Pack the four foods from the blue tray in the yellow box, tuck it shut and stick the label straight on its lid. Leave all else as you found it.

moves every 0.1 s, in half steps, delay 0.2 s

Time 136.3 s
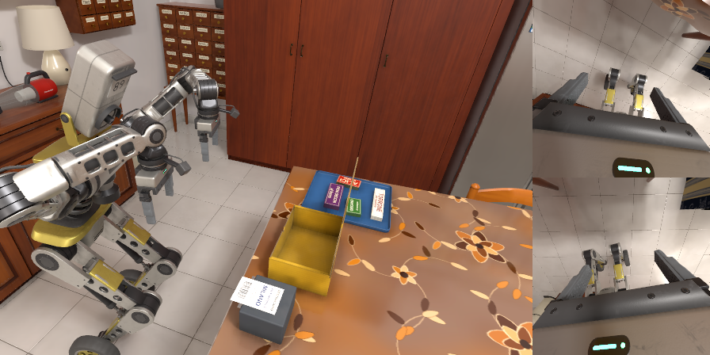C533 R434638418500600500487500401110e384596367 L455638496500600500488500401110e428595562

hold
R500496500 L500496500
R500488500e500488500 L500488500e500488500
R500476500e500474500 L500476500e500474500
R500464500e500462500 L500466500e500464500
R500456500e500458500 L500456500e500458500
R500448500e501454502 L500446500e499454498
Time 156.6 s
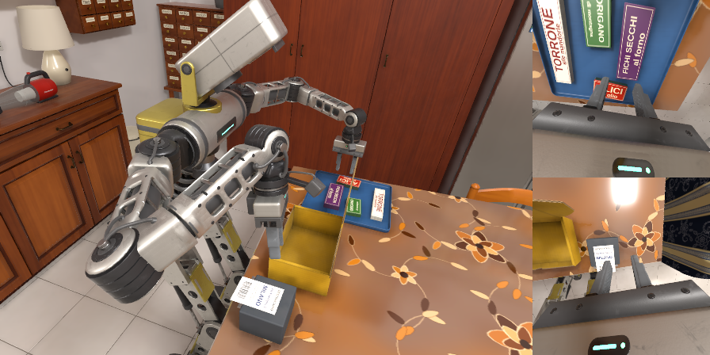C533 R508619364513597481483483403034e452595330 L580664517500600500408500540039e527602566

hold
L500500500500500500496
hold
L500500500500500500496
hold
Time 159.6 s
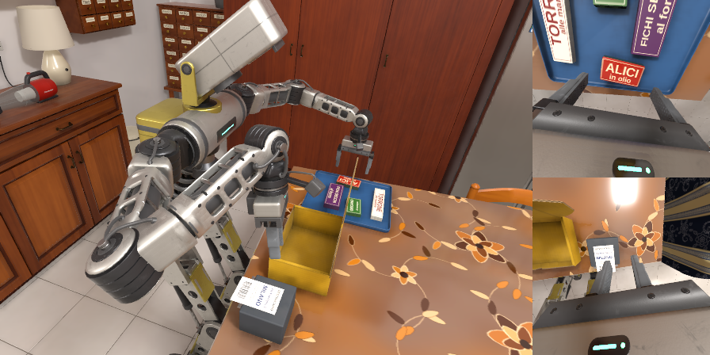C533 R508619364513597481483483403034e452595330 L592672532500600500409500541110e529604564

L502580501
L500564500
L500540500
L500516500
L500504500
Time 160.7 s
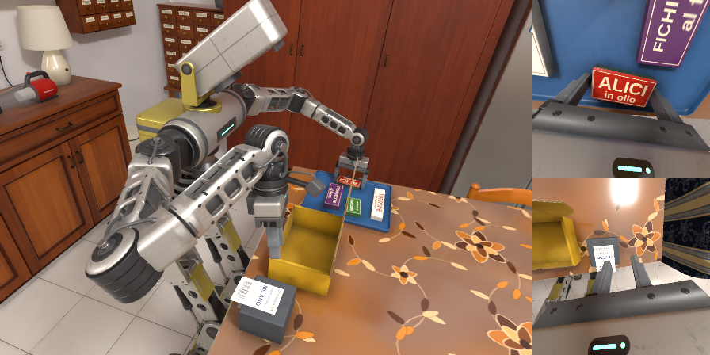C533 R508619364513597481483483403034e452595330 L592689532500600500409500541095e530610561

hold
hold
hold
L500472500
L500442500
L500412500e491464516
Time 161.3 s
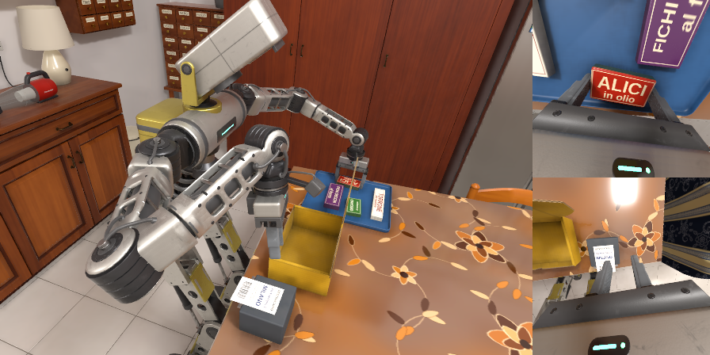C533 R508619364513597481483483403034e452595330 L592689532499600500409500542095e530610561

L494400493
L474416467
L451444438500498500500
L438470420
L435486412
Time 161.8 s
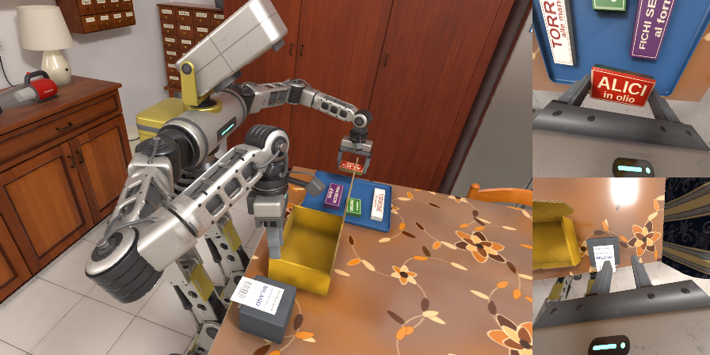C533 R508619364513597481483483403034e452594330 L588667527500600500409500541095e527602565

L432494411500498502500
L432494409
L432494409498498500500e524500478
L432494411498498500500
L434492409
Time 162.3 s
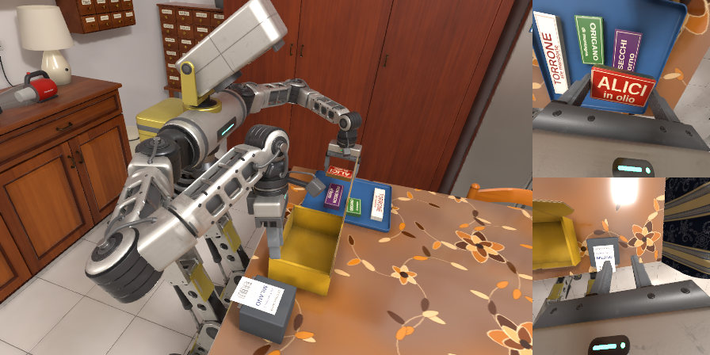C533 R508619364513597481483483403034e452595330 L570663504500600501408500540095e530603562

L437494406500498502500
L446498402500496502500
L454500398
L459502394498498500500
L463502394
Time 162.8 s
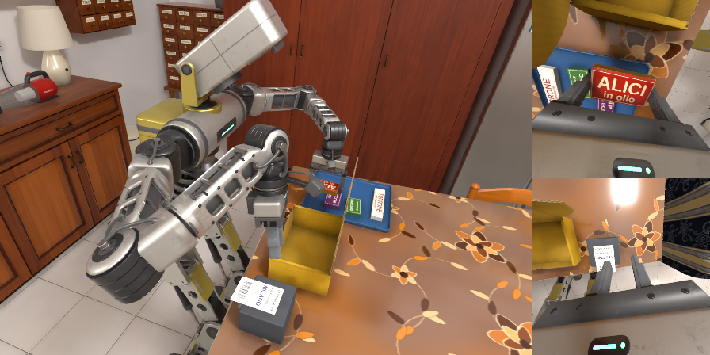C533 R508619364513597480483483403034e452595330 L554662478500600501407500538095e542607546

L465502395500498500500
L465504393500498500500e528506391
L465504393500498500500
L465502393
L465502393498498499500
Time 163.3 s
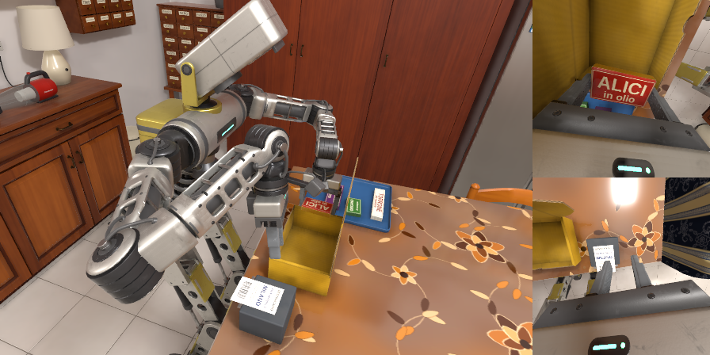C533 R508619364513597480483483403034e452594330 L544663449500600501407500536095e551610517

L466502397498496499500
L471502412
L478500433
L489500463
hold
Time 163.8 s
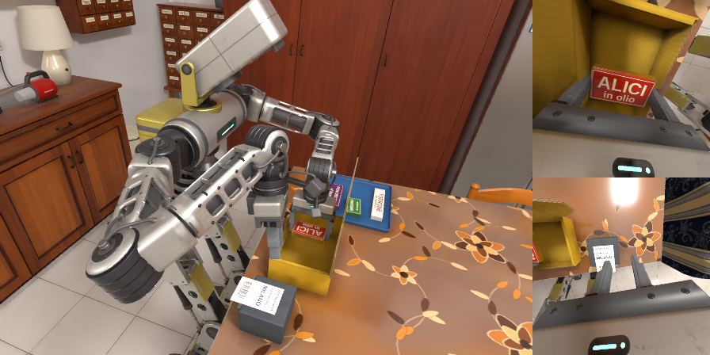C533 R508619364513597480483483403034e452595330 L535664423500600500406500534095e549612492

hold
hold
L500532500
L500566500
L499592502
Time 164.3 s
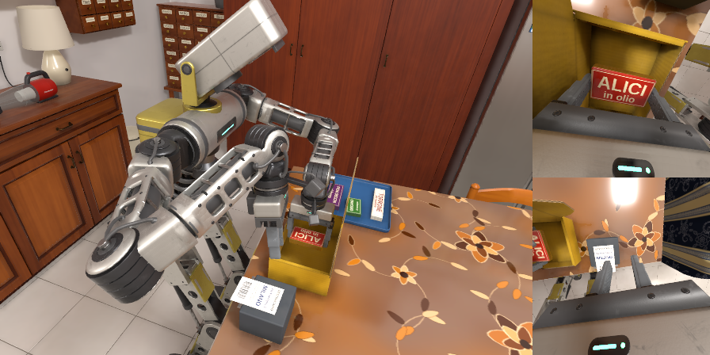C533 R508619364513597481483483403034e452595330 L534665420500600500406501534095e548613490

L500598502
L500580500e487532499
L500550500e493516497
L500524500
hold
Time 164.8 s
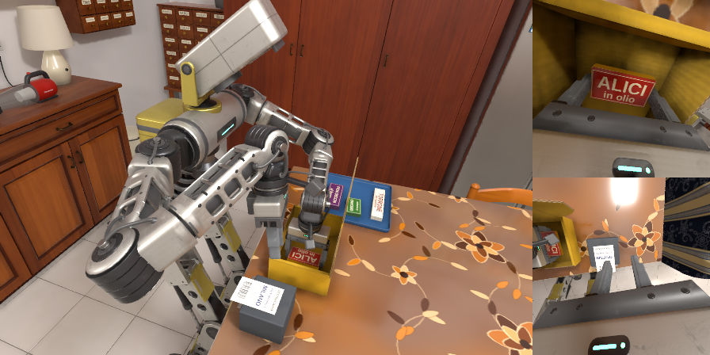C533 R508619364513597481483483403034e452595330 L534687420500600500406500534095e545623490

hold
hold
hold
L500498500500500500510
L500498500500500500509
hold
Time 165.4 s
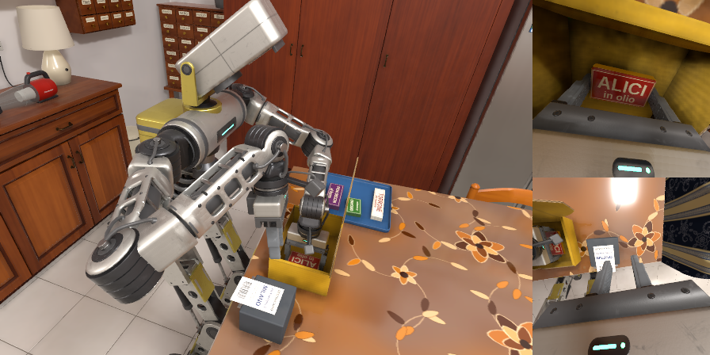C533 R508619364513597481483483403034e452595330 L534689420500600500406500534096e545623490

hold
L500496500
L500466500
L500432500
L500406502
L502398508500498500495
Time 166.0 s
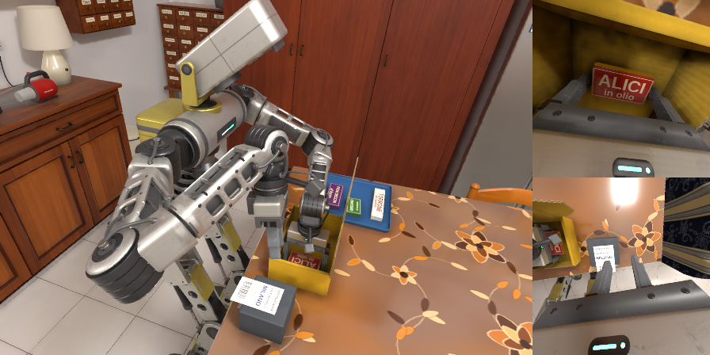C533 R508619364513597481483483403034e452595330 L534684420500600500406500534104e546620491

L511416537
L520444569502498501494
L530472594e517480592
L532490603500496500494e510484606
L533500607e499492613
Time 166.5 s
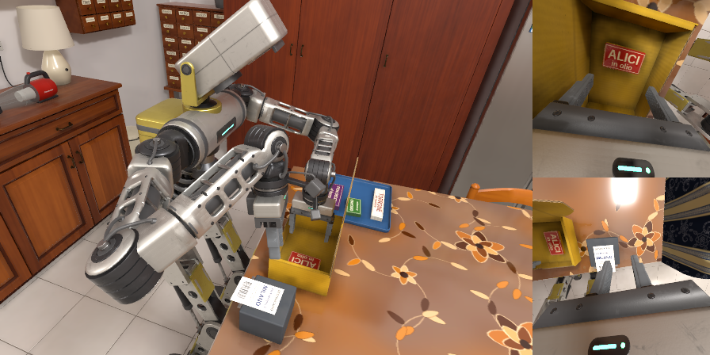C533 R508619364513597481483483403034e452595330 L537663430500600500405500533092e551611504

L533502607500498500494
L533502607502498501500
L533500607502496501494
L533500607500496500500
L533500607500496500494
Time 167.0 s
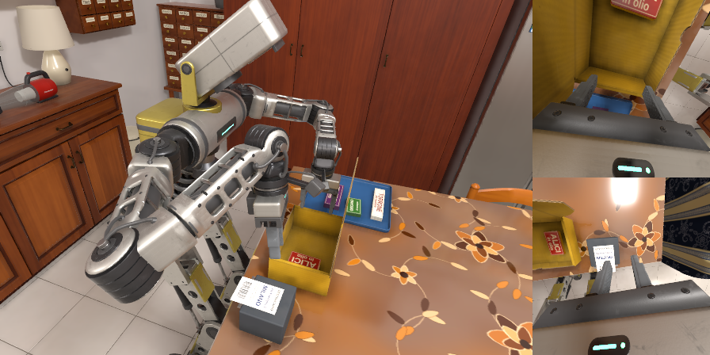C533 R508619364513597481483483403034e452594330 L547662459500600500405500530074e547609534

L538502604
L547504598502498500497
L569512576502496500500
L590518551500496500500
L604524525500496500500e514498482
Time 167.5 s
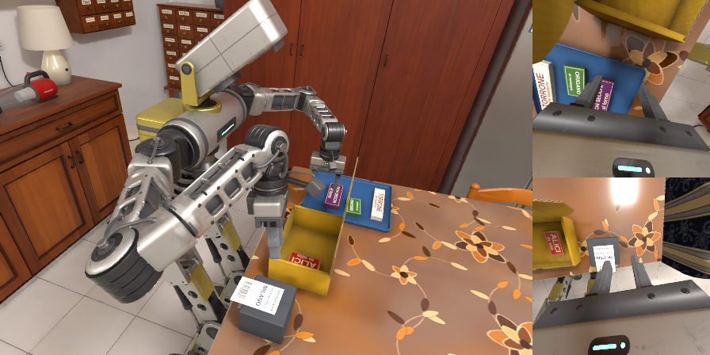C533 R508619364513597481483483403034e452594330 L558663487500600500404500527066e536606556

L606526506
L598522498
L579520496502498500500
L547512497
L516504496500498498500
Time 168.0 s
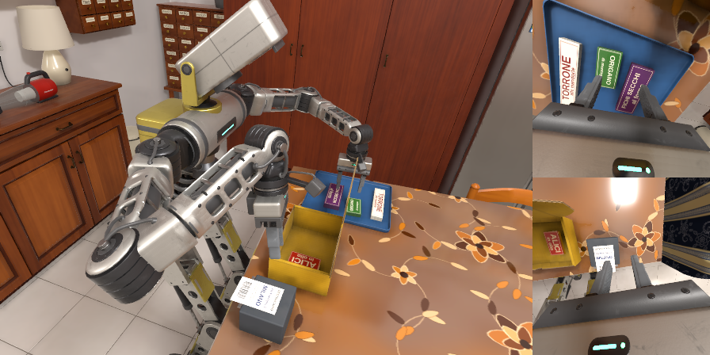C533 R508619364513597481483483403034e452595330 L584669492499600500403499525066e541607548

hold
hold
hold
hold
L500522498
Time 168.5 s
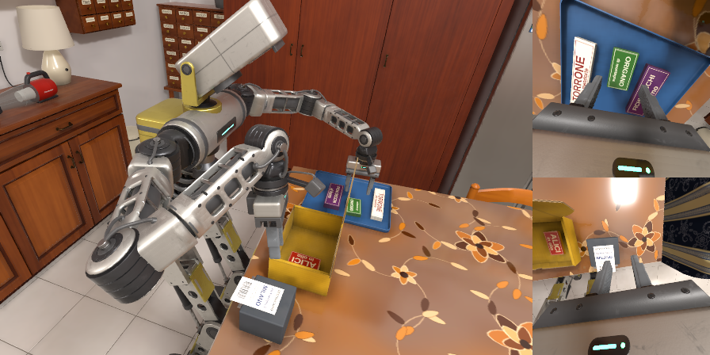C533 R508619364513597481483483403034e452595330 L588670491500600500403500523066e542608547

L501546498
L500570498
L500580498
L500564498
L500538498
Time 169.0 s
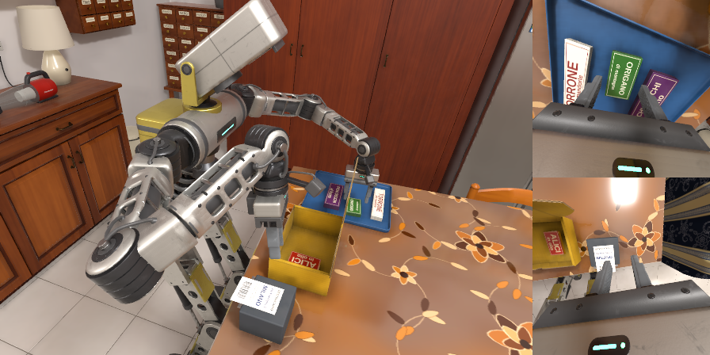C533 R508619364513597481483483403034e452595330 L588684491500600500403500523066e542613544

L500516500
hold
hold
L500500500500500500496
hold
L500500500500500500496
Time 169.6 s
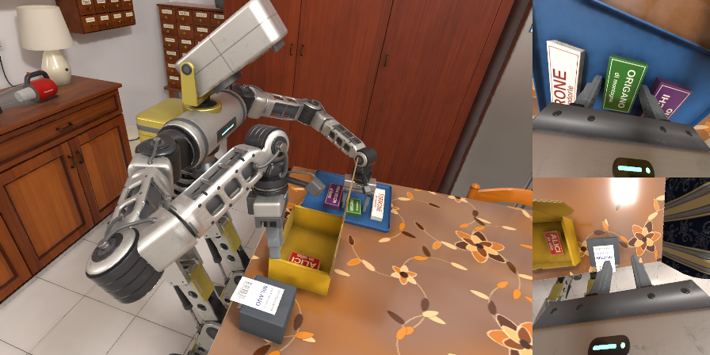C533 R508619364513597481483483403034e452595330 L588689491500600500403500523066e542615543

hold
L500500500500500500496
hold
L500500500500500500496
hold
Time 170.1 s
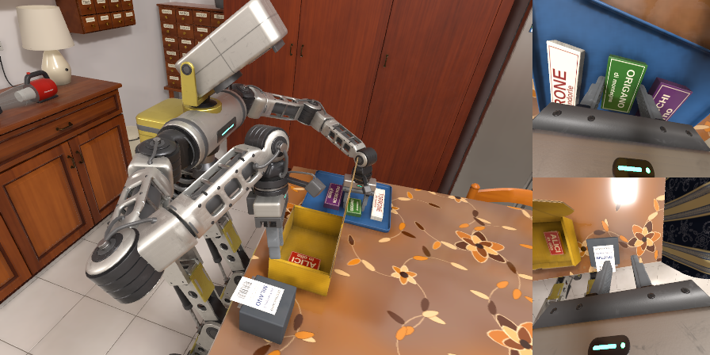C533 R508619364513597481483483403034e452595330 L588689491500600500403500523054e542615543

L500500500500500500496
hold
L500500500500500500505
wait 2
L500474500
L500446500
L500418500e503460514
L492404502
L465414508500502500500
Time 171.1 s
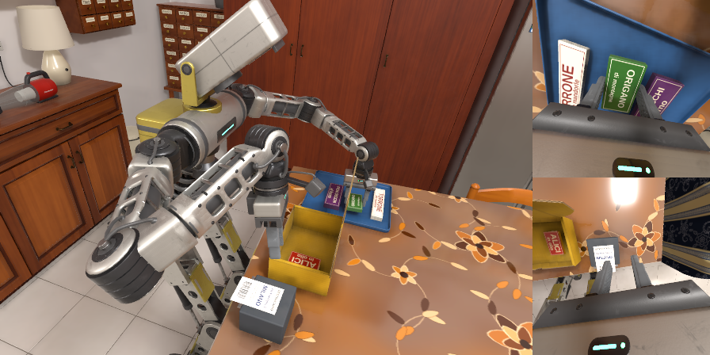C533 R508619364513597481483483403034e452595330 L588679491500600500403500523054e542611545

L435438519500504500500
L411464525
L401480523500504502500
L397490507
L402492484500504502500
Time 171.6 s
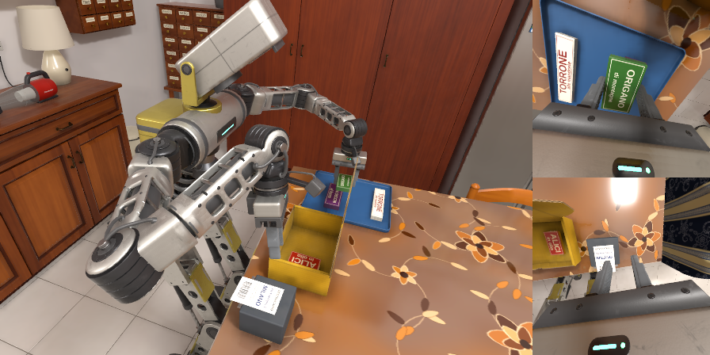C533 R508619364513597481483483403034e452595330 L570663495501600500403501526054e534604558

L422498446500504502500
L447502414500504502500
L464506397500504502500e558514423
L470506396498504500500
L472504396498504500500
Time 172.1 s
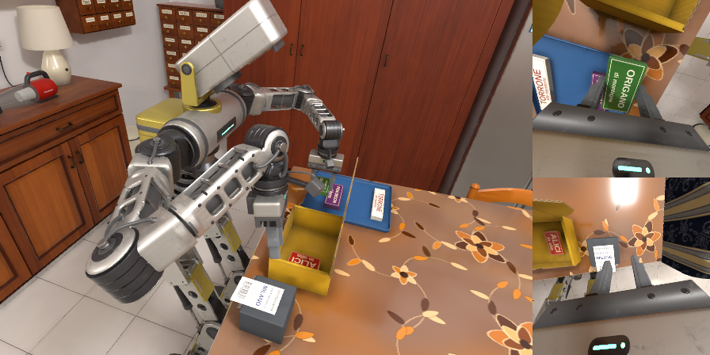C533 R508619364513597481483483403034e452595330 L552663480500600501404500530054e540607550

L471504394
L473504393500504500500
L475502399
L479502417
L484502438498502500500
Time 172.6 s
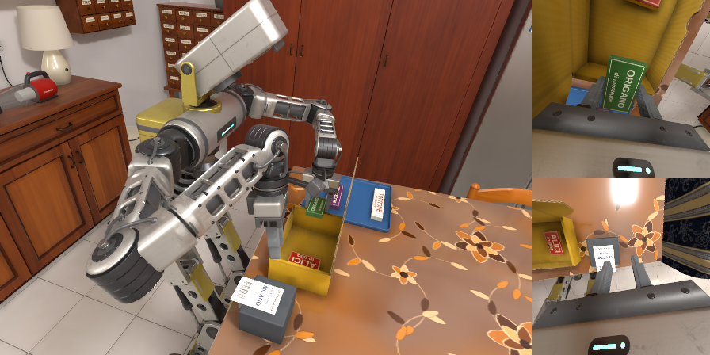C533 R508619364513597480483483403034e452594330 L544664451500600501405500533054e550611523

L492502465
L497500488
hold
hold
L500532502
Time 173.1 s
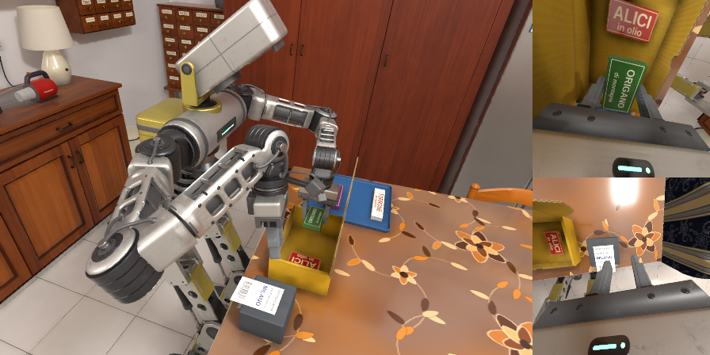C533 R508619364513597481483483403034e452595330 L542664443500600500406500533054e551612514

L500566500
L500592500e489536498
L500600500
L500582500
L500552500
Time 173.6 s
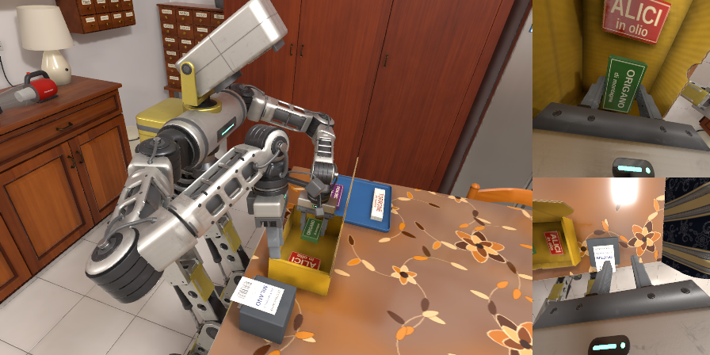C533 R508619364513597481483483403034e452594330 L542682443500600500406500533054e549620514

L500522500
hold
hold
hold
L502500500500500500510
L500500500500500500509
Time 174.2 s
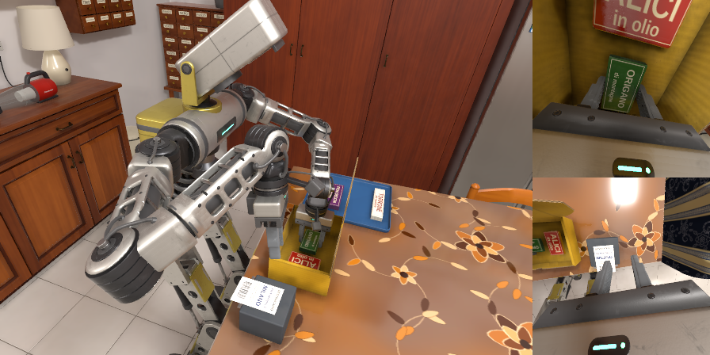C533 R508619364513597481483483403034e452594330 L542689443500600500406500533054e548623514

hold
hold
L500486500
L500462500
L502434500
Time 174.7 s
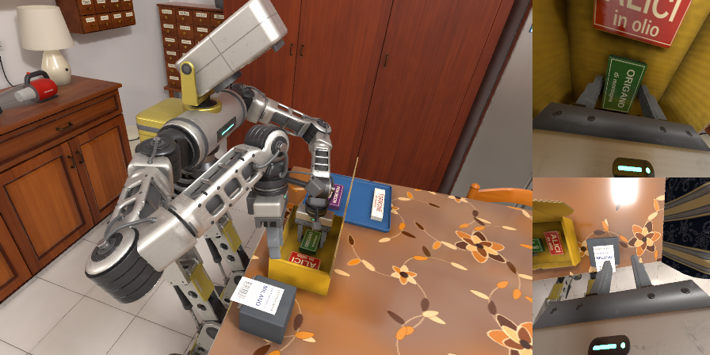C533 R508619364513597481483483403034e452594330 L542689443500600500406500533063e548623514

L500410500
L505402511502500500503
L514412534
L525440562500500500503e502458561
L532474585
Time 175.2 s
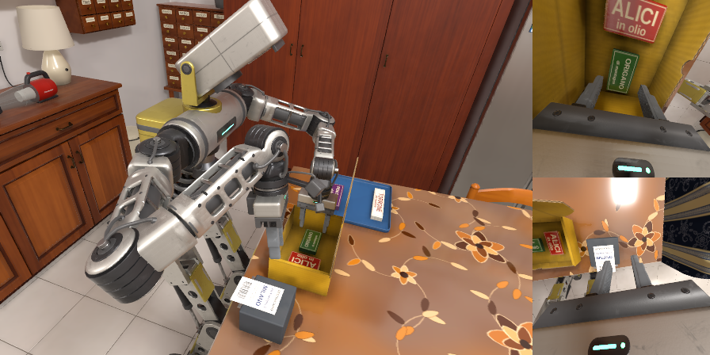C533 R508619364513597481483483403034e452594330 L543668444500600500406500533066e551613518

L537496598500500500503
L540502602
L541504599500498502500
L545508598
L547514596
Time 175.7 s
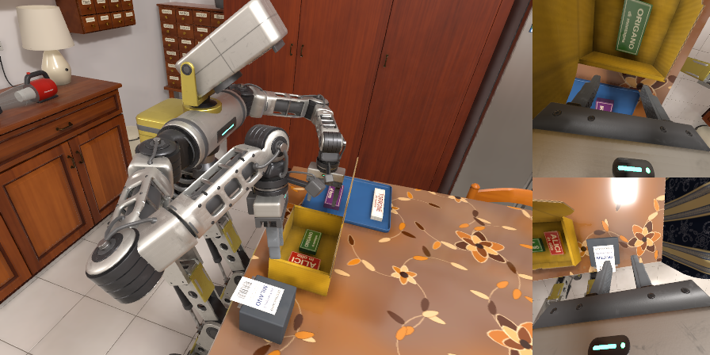C533 R508619364513597481483483403034e452595330 L552662469500600500406501533071e544608543

L551518595
L552522593501498498503
L552524593
L546520582
L538516565
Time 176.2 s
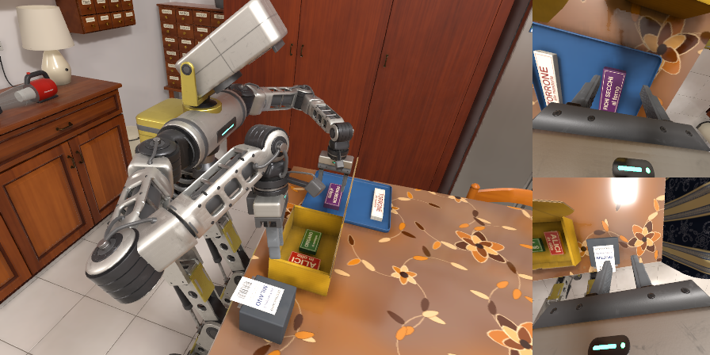C533 R508619364513597481483483403034e452595330 L565667494500600500405500532071e532606560

L524510542
L510506518
hold
L500500500
hold
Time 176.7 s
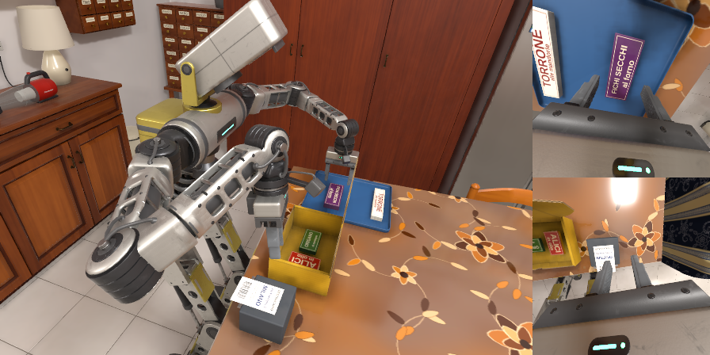C533 R508619364513597481483483403034e452595330 L573670507500600500405500532074e529605564

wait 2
L500522500e503498497
L500546500
L500568500
L500580500
L500564502500498500500
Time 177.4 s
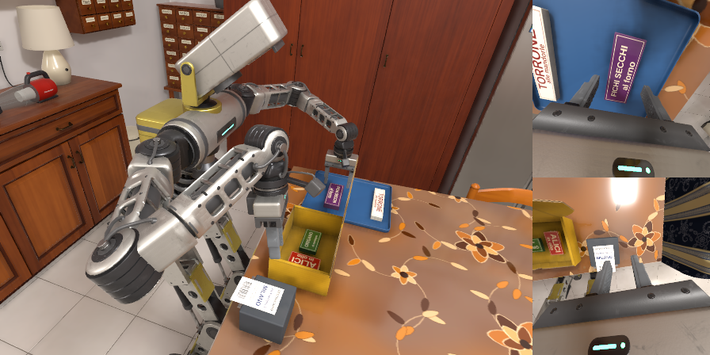C533 R508619364513597481483483403034e452595330 L573677507501600500405500532074e530607562

L500540500
L500516500
hold
L500500500
L500500500500500500496
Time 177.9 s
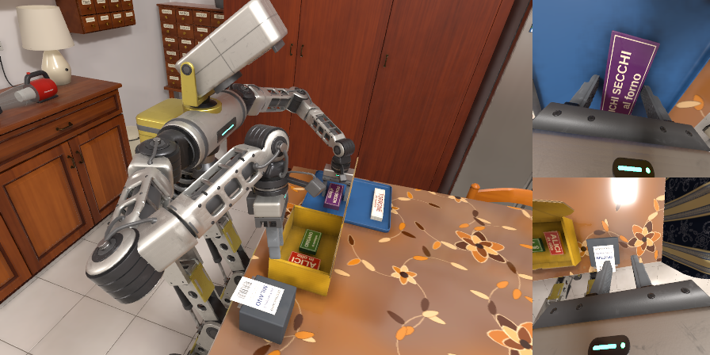C533 R508619364513597481483483403034e452595330 L572689507500600500405500531074e530610561

hold
L500500500500500500496
hold
L500500500500500500496
hold
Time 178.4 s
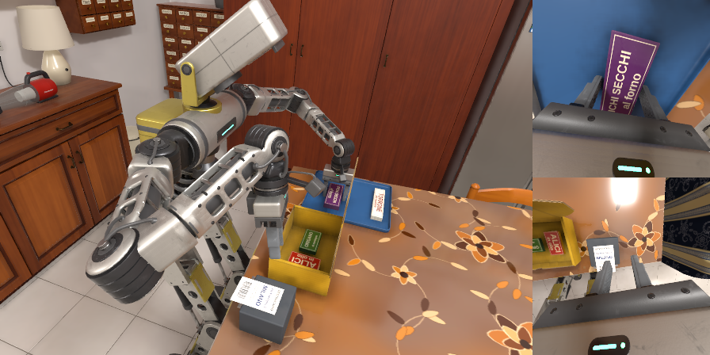C533 R508619364513597481483483403034e452595330 L572689507500600500405500531066e530610561

L500500500500500500496
hold
L500500500500500500496
hold
L500500500500500500496
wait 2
L502474500
L502446500
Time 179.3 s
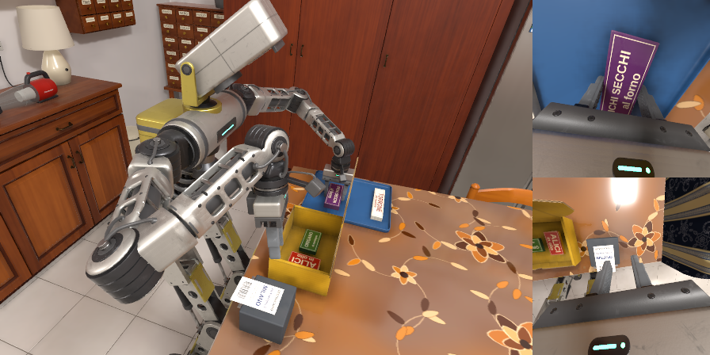C533 R508619364513597481483483403034e452595330 L572689507500600500405500531057e530610561

L500418498
L495404495
L477412472
L459434446500502500500
L448460426e525494476
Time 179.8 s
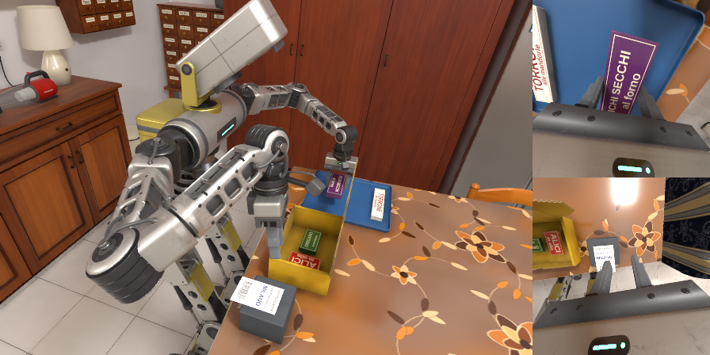C533 R508619364513597481483483403034e452595330 L572671506501600500405500531057e529605563

L442480417e535498463
L442490411
L445492406
L453496402499502502500
L459500401
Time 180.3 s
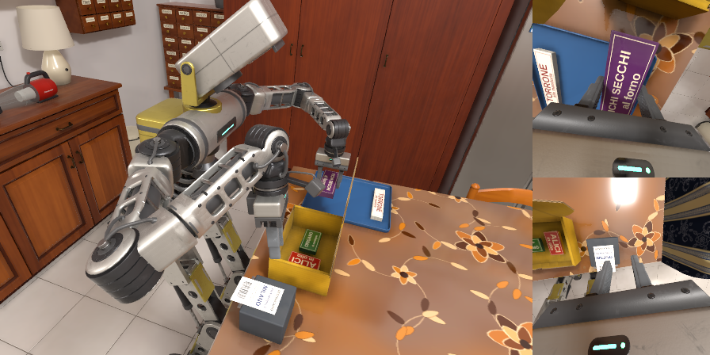C533 R508619364513597480483483403034e452595330 L557663485501600501405500532057e539606552

L464502399
L466504399
L466504399
L466502399500502498500
L466502397e515504394
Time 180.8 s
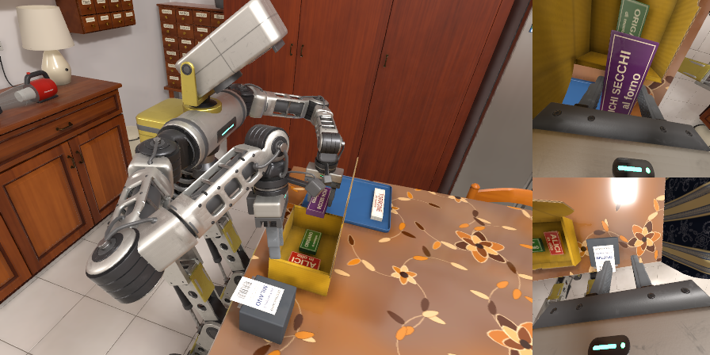C533 R508619364513597480483483403034e452595330 L547663458500600500405499533057e549611527

L467502401e507500398
L473502418
L480502439
L490500467
hold
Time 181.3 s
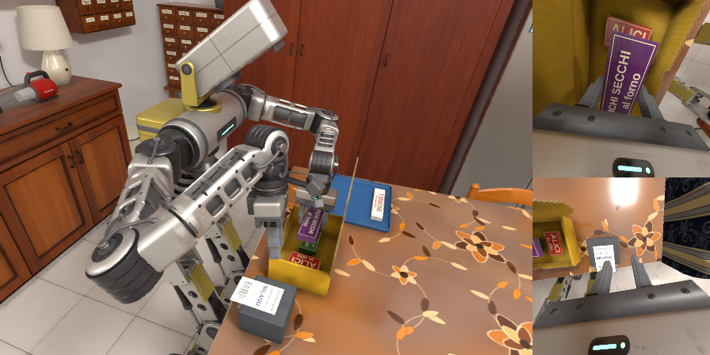C533 R508619364513597481483483403034e452595330 L538664433500600501406500533057e551612502

L500498500
hold
L500502500
L500524500
L500550500
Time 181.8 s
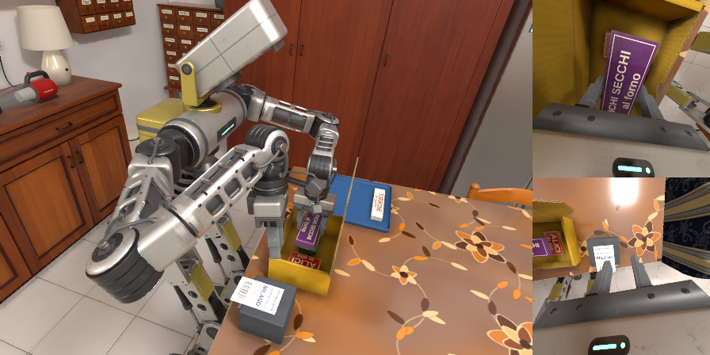C533 R508619364513597481483483403034e452595330 L537664430500600500406500533057e551612501

L500574502
L500584500
L500566500
L500538500
L500514500
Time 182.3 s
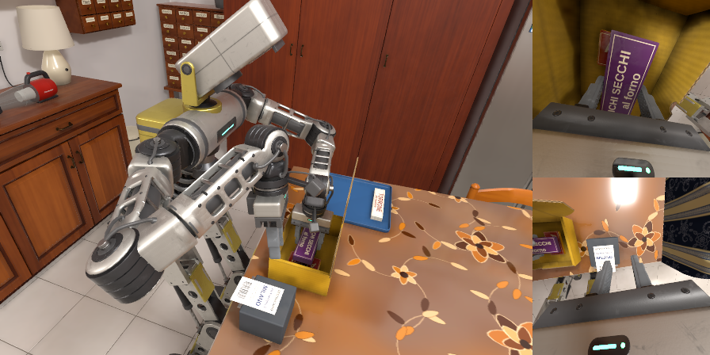C533 R508619364513597481483483403034e452595330 L537682430500600500406500533057e548621501

hold
hold
L500500500500502500510
L500500500500502500509
hold
hold
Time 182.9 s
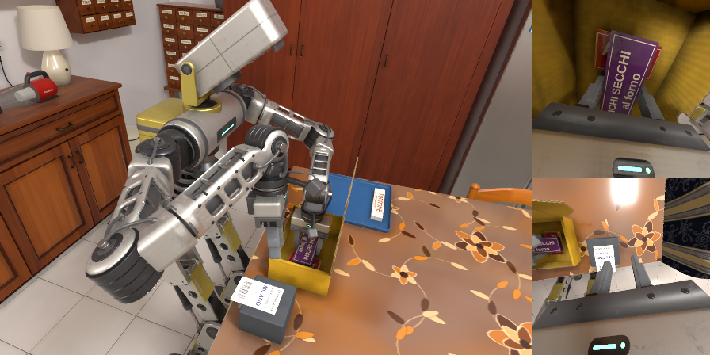C533 R508619364513597481483483403034e452595330 L537684430501600500406501534068e548622501

L500494500
L500470500
L500440502
L504414507e516452509
L506404519500500502497
